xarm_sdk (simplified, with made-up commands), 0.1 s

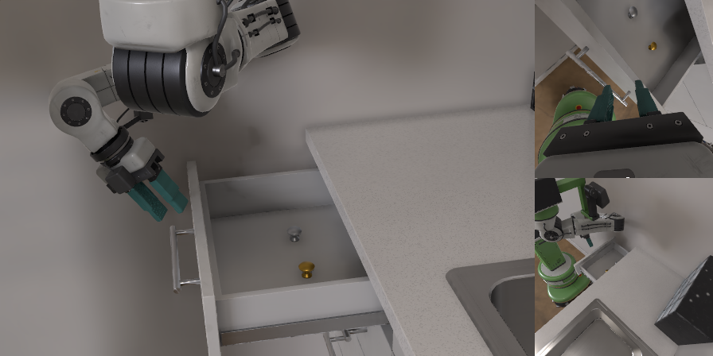R 301 238 144, 55 -4 -84, 72 -49 49, 40. Camera 333 -888 761, 10 88 -46, 99 -14 -5
arm.set_servo_cartesian([300.8, 237.9, 144.0, 149.4, -13.8, 64.0])
arm.set_gripper_position(359)

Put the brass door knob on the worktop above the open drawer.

arm.set_servo_cartesian([335.7, 229.0, 152.8, 151.5, -19.9, 55.8])
arm.set_gripper_position(395)
